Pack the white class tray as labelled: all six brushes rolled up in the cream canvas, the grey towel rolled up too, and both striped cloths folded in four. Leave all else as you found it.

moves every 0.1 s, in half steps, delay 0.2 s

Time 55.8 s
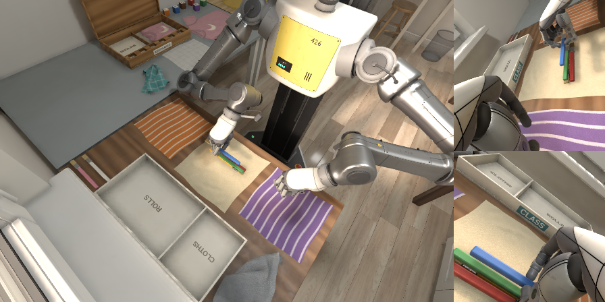C556 R506684371500600500435500424001t518539622i519564623m507548570r489545562e470672450 L557667324500600500600500492010t517468623i518431624m507453580r489456571e670618321

R519510500500500500500
R506508502
R499506502
R499506502
hold
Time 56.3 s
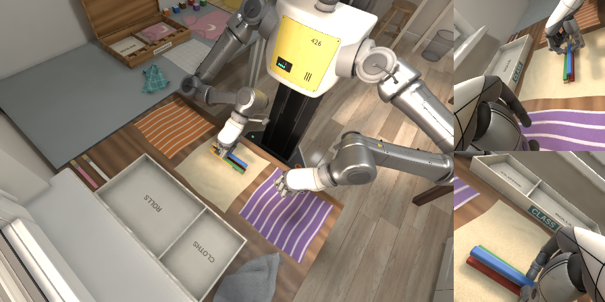C556 R510687370500600500435500424001t518539622i519564623m507548570r489545562e472674448 L557667324500600500600500492010t517468623i518431624m507453580r489456571e670618321

hold
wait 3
R499498504
hold
hold
hold
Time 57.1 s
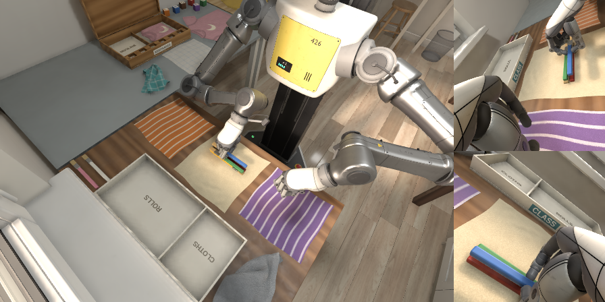C556 R510688370500600500435500424001t518539622i519564623m507548570r489545562e472674449 L557667324500600500600500492010t517468623i518431624m507453580r489456571e670618321

R497502501500502500500
R497506501
R499508502500502500500
R499508502500504500500
hold
R499502502
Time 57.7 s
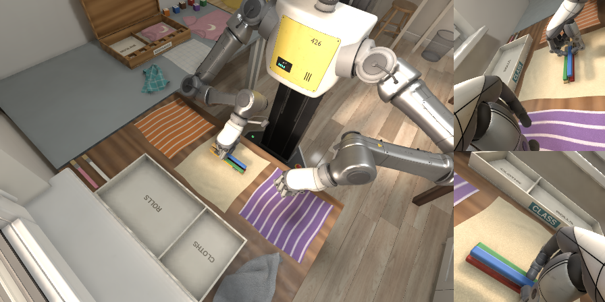C556 R510690370500600500433500426001t518539622i519564623m507548570r489545562e473675449 L557667324500600500600500492010t517468623i518431624m507453580r489456571e670618321

hold
hold
Rt500504499i500497499r500501500
Rt500501500i500499500
Rt500499500i500501500r500499500
Rr500499500
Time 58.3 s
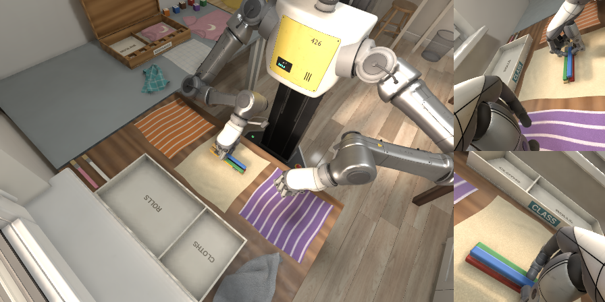C556 R510690370500600500433500426001t518539622i519564623m507548570r489545562e473675449 L557667324500600500600500492010t517468623i518431624m507453580r489456571e670618321

Ri500501500
Rt500499499i500502500
Rt500498500i500504501
Rt499497500i499504501
Rt500498500i499504501
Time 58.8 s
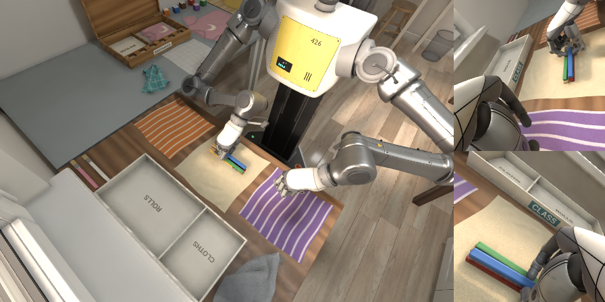C556 R510690370500600500433500426004t517536622i519565622m507548570r489545562e473675449 L557667324500600500600500492010t517468623i518431624m507453580r489456571e670618321

Ri499504501
hold
hold
R499488504
R499478504i500501501
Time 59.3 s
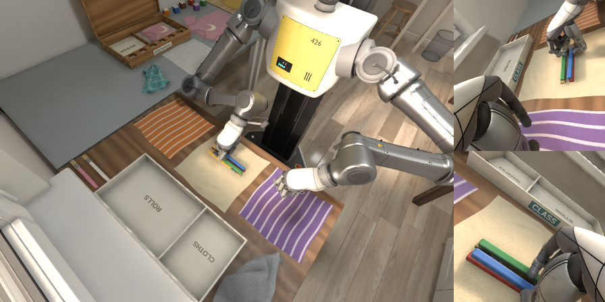C556 R510690370500600500433500426008t517534622i518568623m507548570r489545562e473675449 L557667324500600500600500492010t517468623i518431624m507453580r489456571e670618321

R497476503i500499500m500500503r500500502e489484488
R495476503m500499506r500499505e483478488
R492478504t500499500i500499500m500500507r500499506e476474490
R492482504m500500506r500499506e473470493
R486484504m500499503e477476499
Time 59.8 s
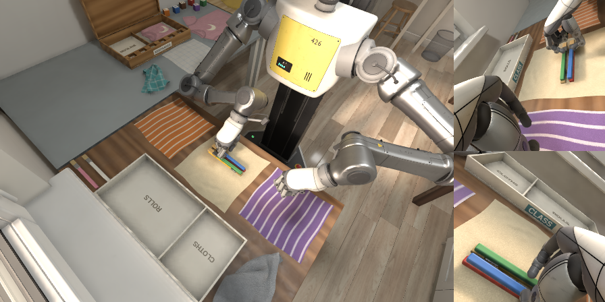C556 R509685370500600500433500426007t517534622i518568623m507547574r489544566e470671447 L557667324500600500600500492010t517468623i518431624m507453580r489456571e670618321

R480486504m500500502r500500502e481484506
R469488505m500500502r500500501
R458488505
R446488506500498500500
R437488505
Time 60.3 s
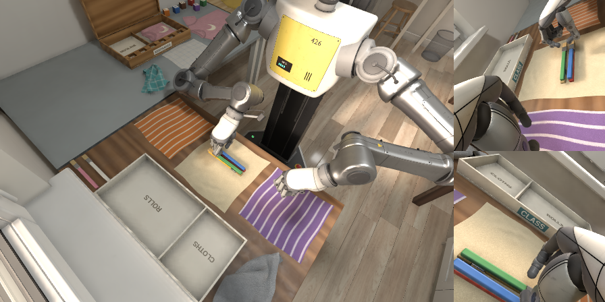C556 R503682371500600500433500426008t517533622i518569624m507547579r489543571e464666450 L557667324500600500600500492010t517468623i518431624m507453580r489456571e670618321

R429488506
R422490506
R414490506497498501500e460466552
R408490504
R404490505
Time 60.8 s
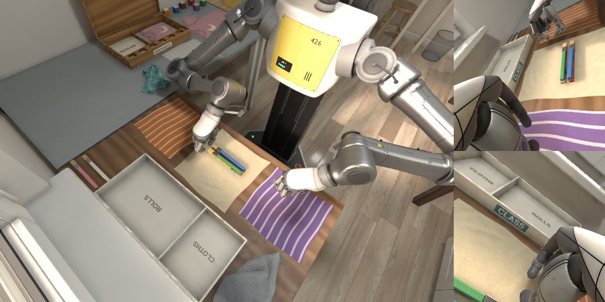C556 R484679372500600501434501425008t517533622i518569624m507547580r489543571e454659462 L557667324500600500600500492010t517468623i518431624m507453580r489456571e670618321

R402490504500498500500
R401490502
R399492501
R398492498
R398492497497498501500
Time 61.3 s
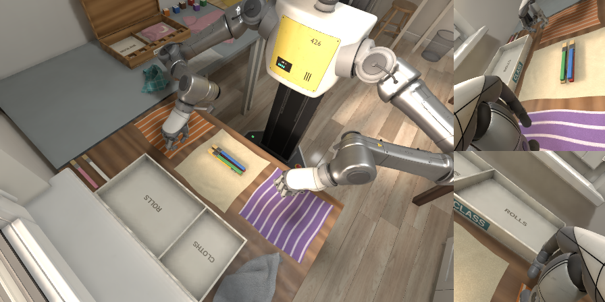C556 R458677372500600501435501424008t517533622i518569624m507547580r489543571e447650474 L557667324500600500600500492010t517468623i518431624m507453580r489456571e670618321

R401494495e484468516
R403494494
R408494493
R413496491
R418496486499498502500
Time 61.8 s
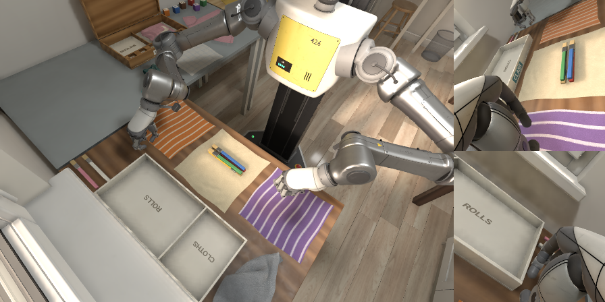C556 R430675370500600500436500423008t517533622i518569624m507547580r489543571e443642477 L557667324500600500600500492010t517468623i518431624m507453580r489456571e670618321

R425498484
R426502480
R424506474
R422512468
R421518464
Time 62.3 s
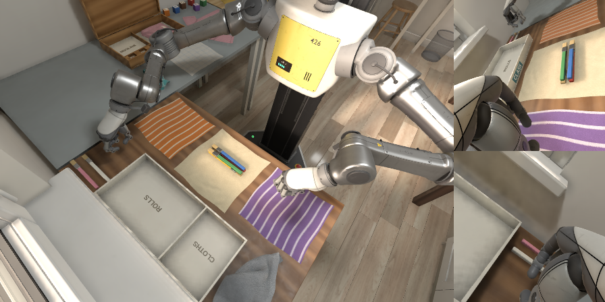C556 R408676365500600500437501422008t517533622i518569624m507547580r489543571e442638470 L557667324500600500600500492010t517468623i518431624m507453580r489456571e670617321

R425520465
R436522469
R453524476
R472524483
R489522490
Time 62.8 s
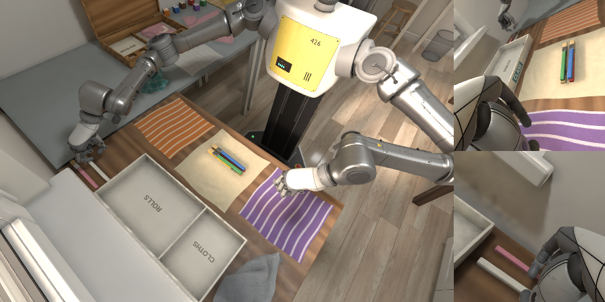C556 R388681356501600500437501422008t517533622i518569624m507547580r489543571e444635454 L557667324500600500600500492010t517468623i518431624m507453580r489456571e670617321

R499524497
R504524501
R503526503
R501526503
R502522501
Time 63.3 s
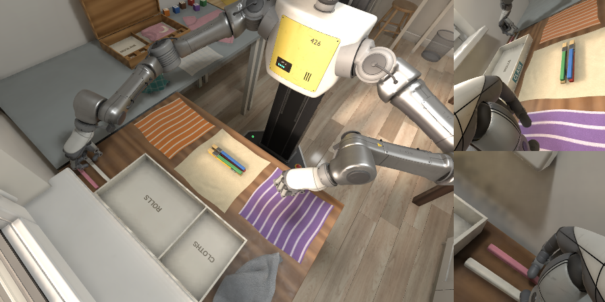C556 R385687355500600500437500422008t517533622i518569624m507547580r489543571e446638451 L557667324500600500600500492010t517468623i518431624m507453580r489456571e670617321

R502512501
hold
hold
hold
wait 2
R504498501
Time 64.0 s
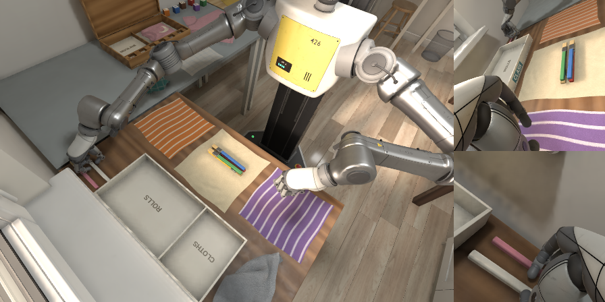C556 R385692354500600500437500422008t517533622i518569624m507547580r489543571e446639450 L557667324500600500600500492010t517468623i518431624m507453580r489456571e670617321

hold
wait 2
R501502503
R501506503
R501508503
R501508503
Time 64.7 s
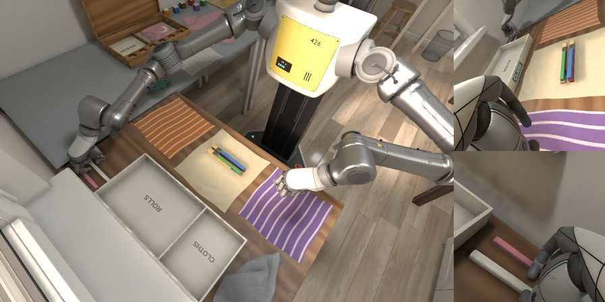C556 R385692354500600500437500422008t517533622i518569624m507547580r489543571e447640450 L557667324500600500600500492010t517468623i518431624m507453580r489456571e670617321

R501508503
R501508503
hold
hold
Rt500501500i500499500
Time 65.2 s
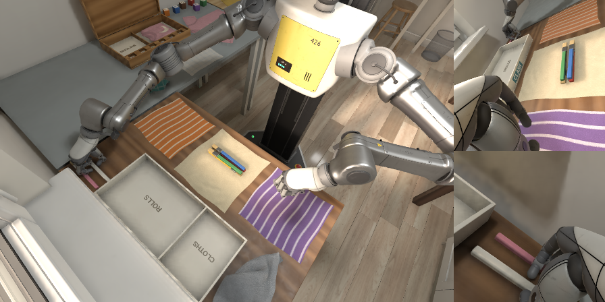C556 R385695354500600500437500422008t517533622i518568623m507547580r489543571e447641450 L557667324500600500600500492010t517468623i518431624m507453580r489456571e670617321

Rt501504500i501495500
hold
Rt500504500i500495500
Rt501504500i500496500
Rt500501500i500499500
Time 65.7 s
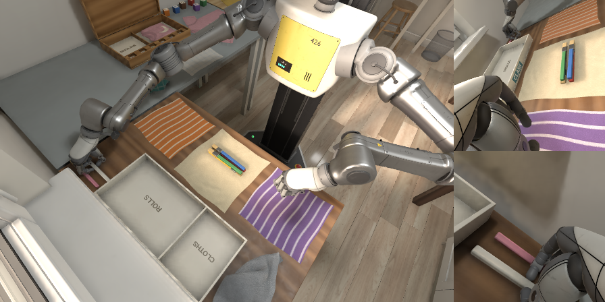C556 R385695354499600500437500422002t517537622i519564624m507547580r489543571e447641450 L557667324500600500600500492010t517468623i518431624m507453580r489456571e670617321

Rt500503499i501496498m500500498r500501498
Rm500500496r500500497
Rt500505499i500495498r500500497
Rt500505499m500500497r500500497
Rt500505499m500500497r500500497
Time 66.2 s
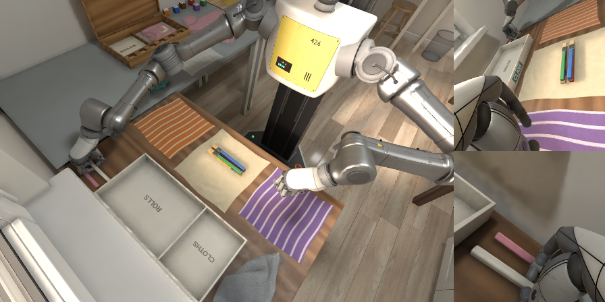C556 R385695354500600500437500422001t518537622i519563623m507547577r489543568e447641450 L557667324500600500600500492010t517468623i518431624m507453580r489456571e670617321

Ri501496498m500500497r500500497
Rt500504498m500500497r500501497
hold
R502494501t500504499m500501497r500501498
R502488501
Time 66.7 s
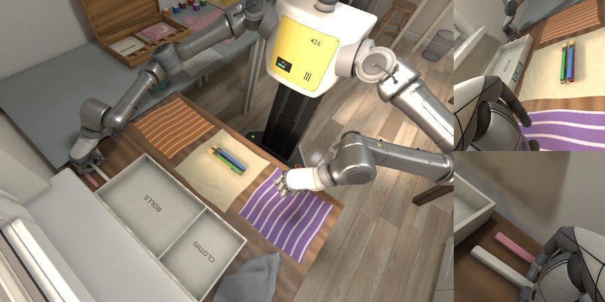C556 R385695354500600500437500422001t518538622i519563623m507547572r489545563e447641450 L557667324500600500600500492010t517468623i518431624m507453580r489456571e670617321

R501480503
R501478503e494484498
R501476503
R503472503
R511464510
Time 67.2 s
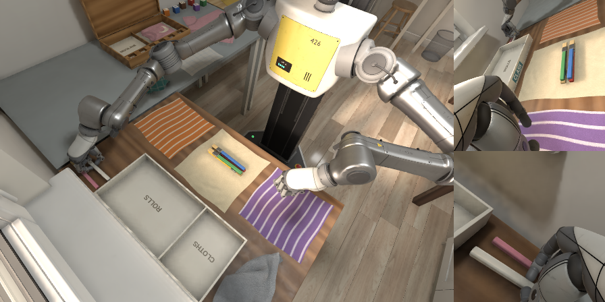C556 R385691354500600500437500422001t518537622i519563623m507548570r489545562e446638451 L557667324500600500600500492010t517468623i518431624m507453580r489456571e670617321

R520456521
R535450534
R545448544501502498500
R550456548
R552468546
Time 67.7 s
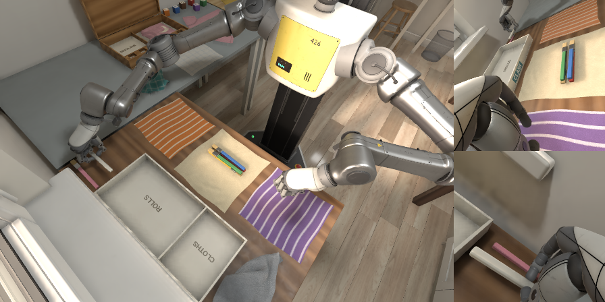C556 R392679361499600500436500423001t518537622i519563623m507548570r489545562e442636463 L557667324500600500600500492010t517468623i518431624m507453580r489456571e670617321

R555486539
R557496531
R565502525
R575502522
R583502516501502498500
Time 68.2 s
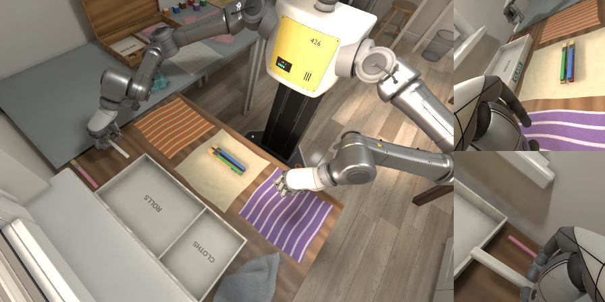C556 R407675370499600500436500423001t518537622i519563623m507548570r489545562e441638476 L557667324500600500600500492010t517468623i518431624m507453580r489456571e670617321

R589504510e506514513
R595506505
R600506503t500505498i500496499r500501499
R603508500
R606508496
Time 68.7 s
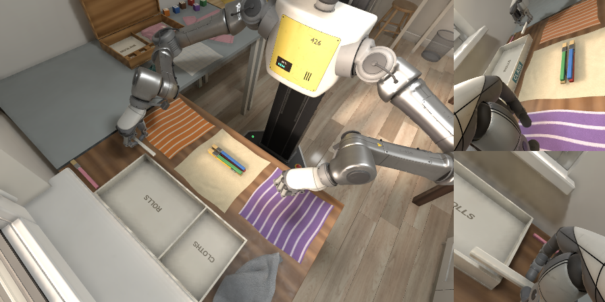C556 R431676373500600500435500424001t518537622i519563623m507548570r489545562e443643480 L557667324500600500600500492010t517468623i518431624m507453580r489456571e670617321

R607508495
R607506493
R606508492
R604508490e523530449
R598508490e524528447
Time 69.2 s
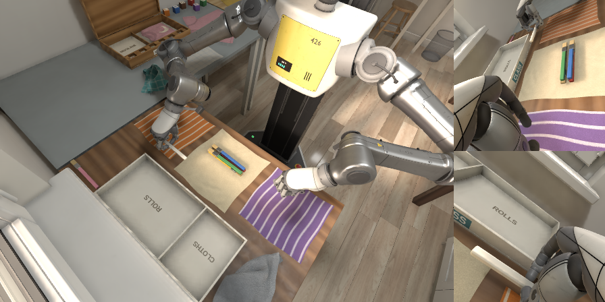C556 R460678371500600500435500424001t518538622i519563624m507548570r489546561e448653472 L557667324500600500600500492010t517468623i518431624m507453580r489456571e670617321

R594508490e528530446
R589508491500502500500e530528447
R582506493t500504499
R573508494
R565508494t500504499
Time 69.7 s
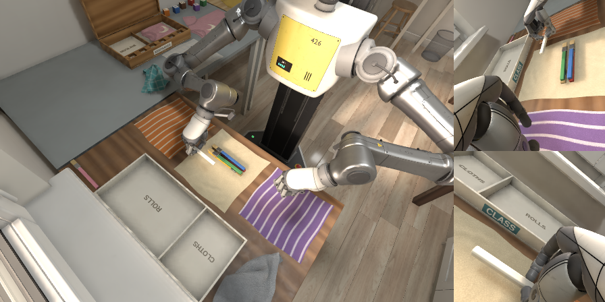C556 R485681368499600500434499425001t518538622i519563624m507548570r489546561e456660458 L557667324500600500600500492010t517468623i518431624m507453580r489456571e670617321

R558508496t500504499
R556510497t500504499
R551510498t500504499
R547510496t499505499
R537510497t499505499
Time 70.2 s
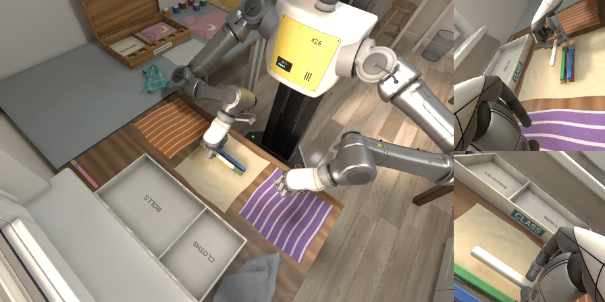C556 R501684367499600500434500424001t518538622i519563624m507548570r489546561e464666449 L557667324500600500600500492010t517468623i518431624m507453580r489456571e670617321

R523510499t499504499e508504488
R510508501t499504498i501495498
R501506503t499504498
R499506504t499504499
R499504504t499505499
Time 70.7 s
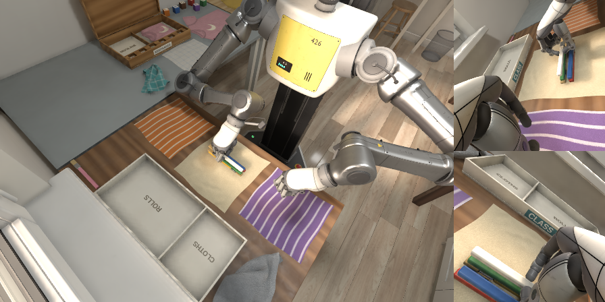C556 R507686366500600500434500424001t518538622i519563624m507548570r489546561e467668446 L557667324500600500600500492010t517468623i518431624m507453580r489456571e670618321

R501502503t499505499
Rt499505498
Rt499505498
Rt499505498
Rt499504499
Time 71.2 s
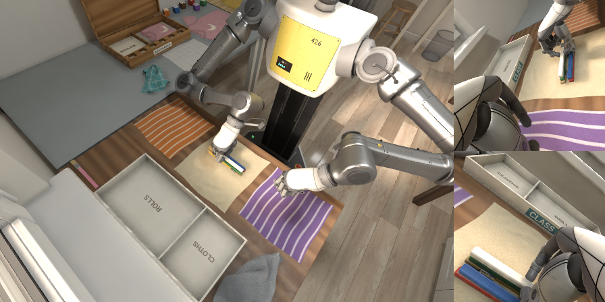C556 R507687366500600500435500424001t518538622i519563624m507548570r489546561e468668446 L557667324500600500600500492010t517468623i518431624m507453580r489456571e670618321

Rt499504499
R497498503t499504499
Rt499505498
Rt499505498
Rt499505498
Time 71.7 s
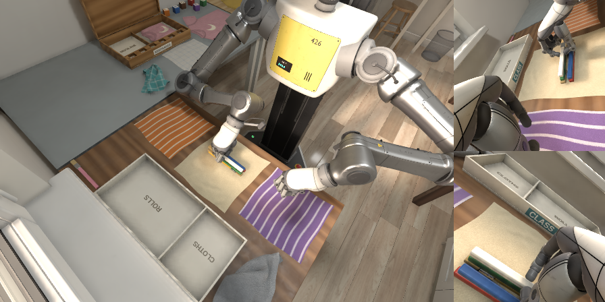C556 R506687366500600500435500424001t518538622i519563624m507548570r489546561e467668447 L557667324500600500600500492010t517468623i518431624m507453580r489456571e670618321

Rt499504499
Rt499504499
R499502502t499504499
R499506502t499505498
R499508502t499505498
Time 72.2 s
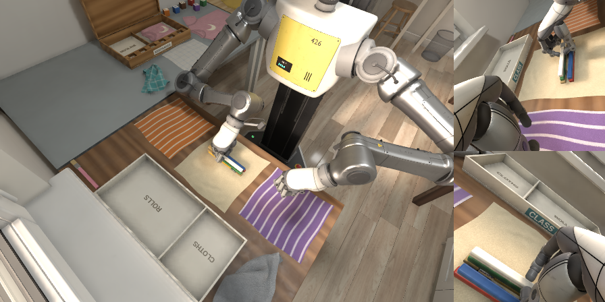C556 R506688366500600500435500424001t518538622i519563624m507548570r489546561e467668447 L557667324500600500600500492010t517468623i518431624m507453580r489456571e670618321

R499508502t499505498
R497506501t499504499
Rt499504499
Rt499504499
Rt499505499
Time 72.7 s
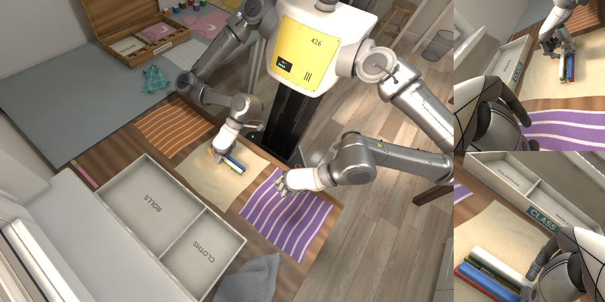C556 R506689366500600500435500424001t518538622i519563624m507548570r489546561e467669448 L557667324500600500600500492010t517468623i518431624m507453580r489456571e670618321

Rt499505499
Rt499502499i500498499
Rt500500499i500499500
Rt500499500i500501500
hold
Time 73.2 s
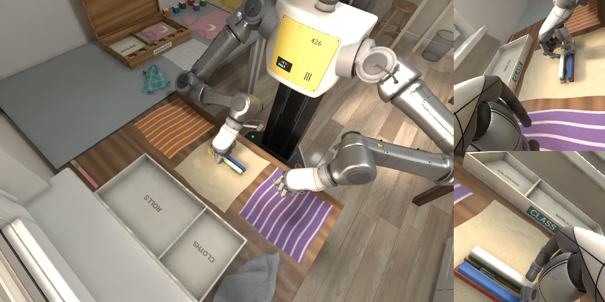C556 R506689366500600500435500424002t517537622i519563624m507548570r489546561e467669448 L557667324500600500600500492010t517468623i518431624m507453580r489456571e670618321

Rt500499500i500501500
Rt500499500i500501500
R501498503t499496500i499504500
Ri500503500
Rt500499500i500503500m500499504r500499504
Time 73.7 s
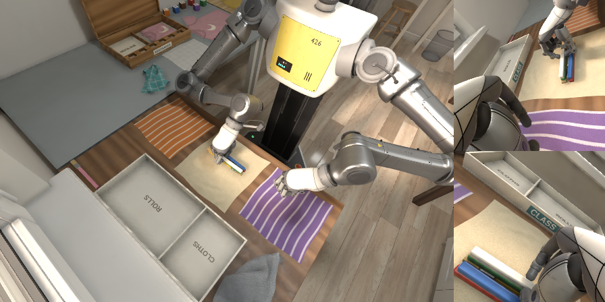C556 R506690366500600500435500424006t517535622i518565624m507548570r489546561e467669448 L557667324500600500600500492010t517468623i518431624m507453580r489456571e670618321

Rm500500506r500498507
Rm500500507r500498507
Rm500500506r500499505
Rr500500503
Rr500500502
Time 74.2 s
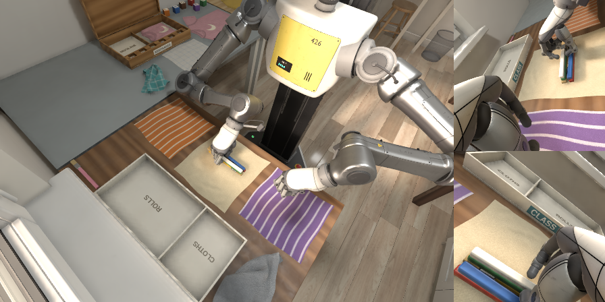C556 R506690366500600500435500424008t517533622i518568624m507547578r489544569e468669448 L557667324500600500600500492010t517468623i518431624m507453580r489456571e670618321

Rm500500501
R499494502
R499484504
R497476503t500499500
R495474503
R495476503
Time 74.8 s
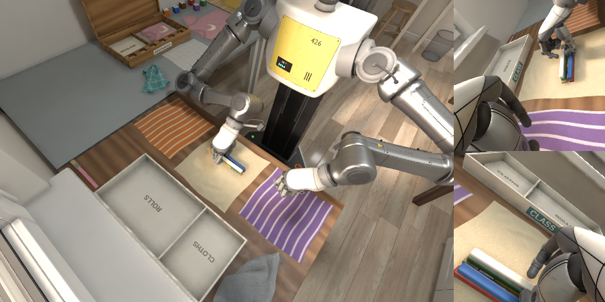C556 R506688366500600500435500424008t517533622i518568624m507547580r489544571e467668447 L557667324500600500600500492010t517468623i518431624m507453580r489456571e670618321

R492480504
R488484505
R484486505
R475488505
R463488503e475482517
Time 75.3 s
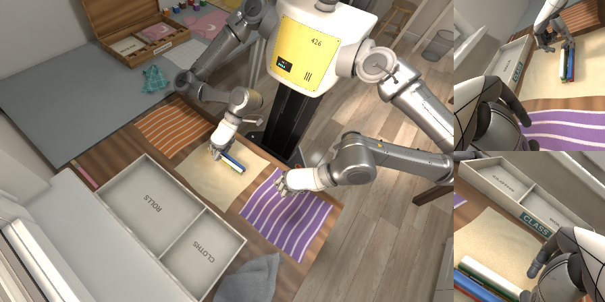C556 R504682366500600500435500424009t517533622i518569624m507547580r489544571e465666446 L557667324500600500600500492010t517468623i518431624m507453580r489456571e670618321

R451488503
R441490502
R432490503
R423490503
R416490500500498500500
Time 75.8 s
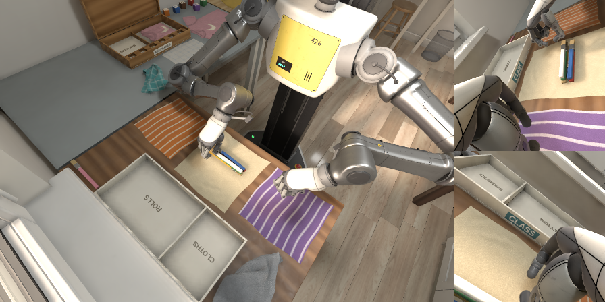C556 R491680366500600500435500424009t517533622i518569624m507547580r489544571e458661453 L557667324500600500600500492010t517468623i518431624m507453580r489456571e670617321

R410490500e466466541
R405490501e467466542
R401490500e471468539
R398490498
R396492496
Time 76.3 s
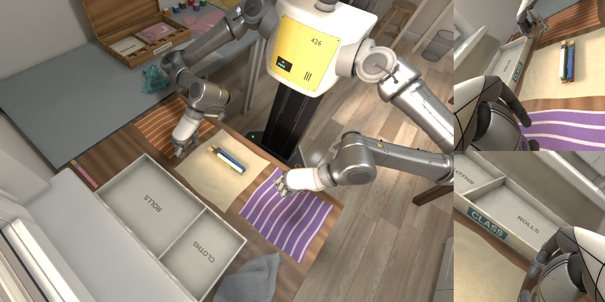C556 R467678365500600501435501424009t517533622i518569624m507547580r489544571e450653464 L557667324500600500600500492010t517468623i518431624m507453580r489456571e670617321

R394492495
R394492495
R397494494
R399494493497500501500
R403494490
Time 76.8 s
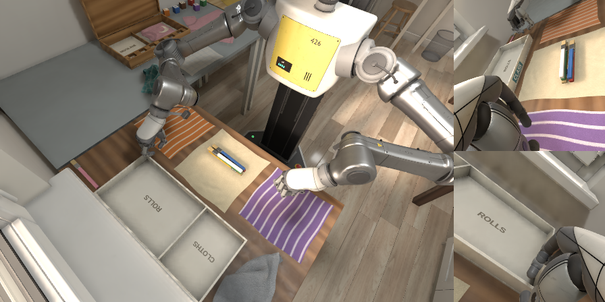C556 R438676364500600501435501424009t517533622i518569624m507547580r489544571e445645469 L557667324500600500600500492010t517468623i518431624m507453580r489456571e670617321

R405496488
R411496488
R418498486e494476473
R421500483
R421502479
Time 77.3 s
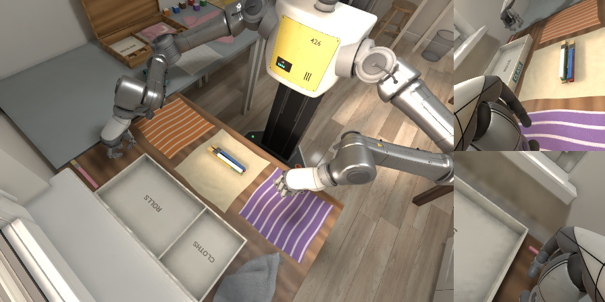C556 R412675360501600501436501424009t517533622i518569624m507547580r489544571e442639466 L557667324500600500600500492010t517468623i518431624m507453580r489456571e670617321

R418508474
R416514469
R417518469
R426522470499500502500
R441524475
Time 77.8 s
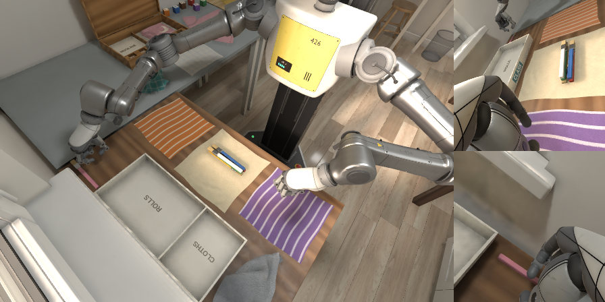C556 R389678353501600500436501424009t517533622i518569624m507547580r489544571e444633450 L557667324500600500600500492010t517468623i518431624m507453580r489456571e670617321

R459522483
R478522491
R495522496
R504522501
R503524503
